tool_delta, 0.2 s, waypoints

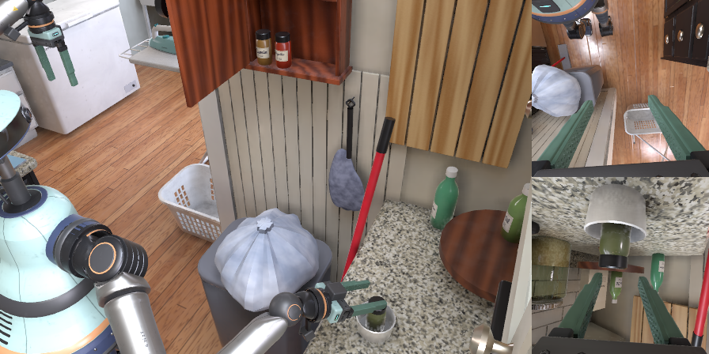R 178 846 643, 85 36 39, -42 0 91, 52. L -590 500 1136, 0 100 0, -87 0 49, 80. Camera 1876, -4 61 79, 100 7 0

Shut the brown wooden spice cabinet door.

R470533486500499500460 L500500500
